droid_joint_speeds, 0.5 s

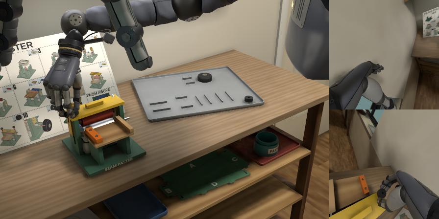R joints 61 19 -59 54 87 -68 -59, 638 -85 152, 0 0 -100, 18 98 0, 24, tips 15 25 124, 23 64 125, 6 63 126, -10 40 66, -22 39 59. L joints 10 83 36 112 87 -101 18, 397 465 514, 0 0 -100, -100 0 0, 96, tips 15 12 123, 21 -106 124, 4 -106 125, -13 -107 122, -28 -104 102. Torso joints 812. Base. Camera 282 738 619, 12 -87 -48, -99 -12 -4

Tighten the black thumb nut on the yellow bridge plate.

[-0.18, 0.23, -0.12, 0.79, -1.25, 0.34, 2.37, 0.95, 0.003, 0.028, -0.007, -0.002, -0.015, -0.003, 0.000, -0.014, -0.007, 0.000, 0.001, -0.010, 0.002, 0.001, -0.008, 0.00, 0.00, 0.00, 0.00, 0.00, 0.00, 0.00, 0.00, 0.000, 0.000, 0.000, 0.000, 0.000, 0.000, 0.000, 0.000, 0.000, 0.000, 0.000, 0.000, 0.000, 0.000, 0.000, -0.001, 0.000, 0.000, 0.000]
